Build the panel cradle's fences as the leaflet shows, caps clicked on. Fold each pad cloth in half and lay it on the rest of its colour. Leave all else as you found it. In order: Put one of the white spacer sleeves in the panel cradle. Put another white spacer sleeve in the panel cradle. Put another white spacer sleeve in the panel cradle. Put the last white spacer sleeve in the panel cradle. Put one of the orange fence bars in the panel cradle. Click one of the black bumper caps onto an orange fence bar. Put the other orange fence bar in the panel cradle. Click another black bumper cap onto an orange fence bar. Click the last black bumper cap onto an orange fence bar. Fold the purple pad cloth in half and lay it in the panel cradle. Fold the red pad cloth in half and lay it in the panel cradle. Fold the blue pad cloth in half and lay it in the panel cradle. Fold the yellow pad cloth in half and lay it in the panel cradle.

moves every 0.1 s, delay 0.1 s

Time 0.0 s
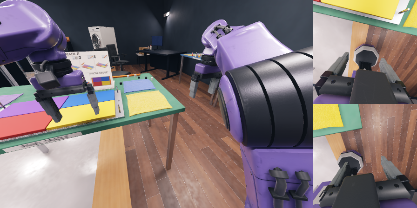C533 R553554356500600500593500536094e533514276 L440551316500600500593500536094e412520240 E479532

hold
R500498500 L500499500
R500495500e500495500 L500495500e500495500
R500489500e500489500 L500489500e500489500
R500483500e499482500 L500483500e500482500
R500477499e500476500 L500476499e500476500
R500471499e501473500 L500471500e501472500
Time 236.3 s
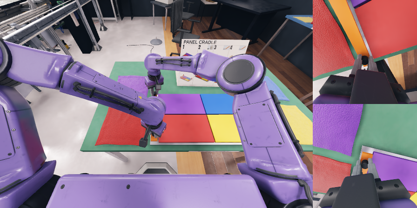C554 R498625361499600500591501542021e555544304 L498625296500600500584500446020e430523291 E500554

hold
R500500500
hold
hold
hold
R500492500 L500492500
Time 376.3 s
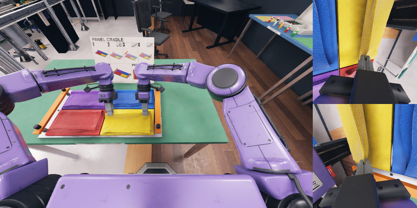C554 R487624323501581441499559581005e550553307 L439624323500581441500441419004e394550291 E500554

R500510512 L500511511
R500508509497500500500 L500509509497500500500
R500506507498500500500 L500507507
hold
L500502502499500500500
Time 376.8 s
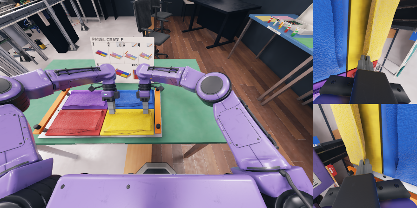C554 R487628327501578438499562578005e546560308 L439628327500578438500438422004e399552295 E500554

hold
hold
R500500500499500500500
hold
hold
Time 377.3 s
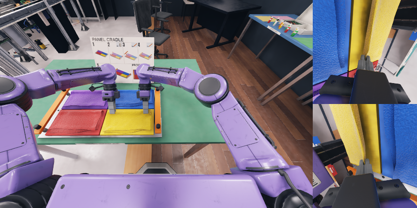C554 R487628328500578437499563578005e545561308 L439628328500578437500437422004e400553296 E500554

hold
R501500500500500500517 L500499500500500500518
hold
hold
hold
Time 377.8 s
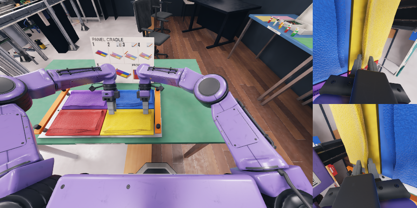C554 R487629328501578437499563578022e545561308 L439628328500578437500437422022e400553296 E500554

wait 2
R500499500
R500497503 L500498503
R500495507500501500500 L500496507
R500492511501501500500 L500492511
R500488514502501500500 L500488514502500500500
R500484514505500500500 L500483514505500500500
R500480513508500500500 L500480514509500500500
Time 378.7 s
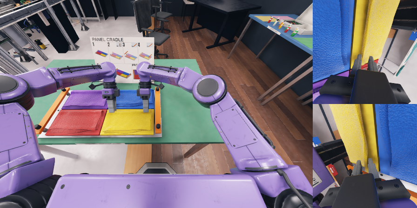C554 R487626331500578437500563578022e544562307 L439626330500578437500437422022e401552297 E500554

R500477511511500500500 L500476512511500500500
R500474510512500500505e510474497 L500474510512500500505e489488487
R501472508513500500500e512471496 L500472507512500500500
R501471506512500500514e512472495 L500472505512500500511
R502470503512500500500e512470494 L499471503512500500500
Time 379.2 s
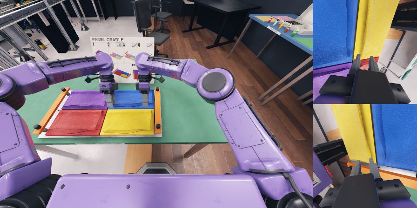C554 R487619335500585447500553585027e546554306 L439619335500585447500447415027e399548294 E500554

R503469502511500500508e513470492 L497469502511500500509
R504468500510500500500e514470491 L495468501510500500500
R506467499510500500509e514470490 L494467500510500500509
R507466498510500500500e516470489 L493466498510500500500
R509465497510500500509 L491465497510500500508
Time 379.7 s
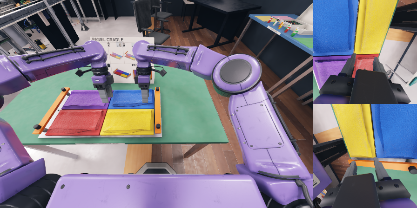C554 R488606336500592461500539592053e551542303 L438606336500592461500461408053e394542287 E500554

R510464496510500500500 L490463495510500500500
R512463495510500500505 L489463494510500500506
R511466494509500500500 L489466494509500500500
R511469494508500500503 L490470494507500500503
R508476494506500500500 L492476494506500500500
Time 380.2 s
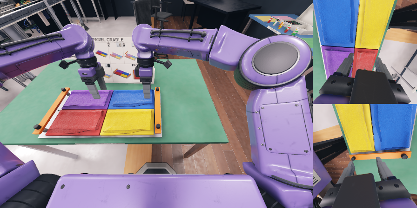C554 R492593335500597474500526597067e558531298 L434593334501597474500474403067e389538278 E500554

R507481495 L494481495
R504488497502500499500 L496488497503500501500
hold
R501498499
L500500500500500500500
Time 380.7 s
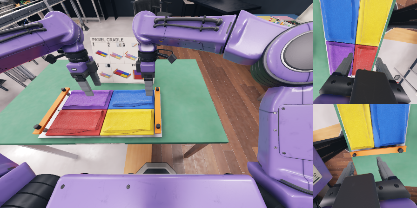C554 R494586333500598480500520598070e561526294 L432586333500598480500480402070e387536273 E500554

L500500500
hold
hold
hold
hold
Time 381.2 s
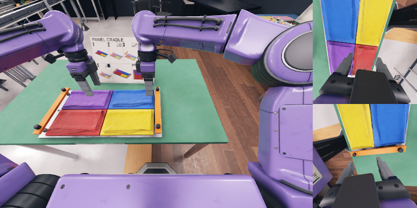C554 R494585333501598480500520598070e561525294 L432585333500598480500480402070e387536273 E500554

hold
hold
hold
hold
hold
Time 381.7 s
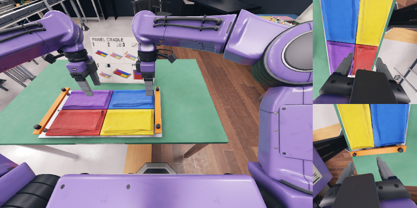C554 R494585333501598480500520598070e561525294 L432585333500598480500480402070e387536273 E500554

done
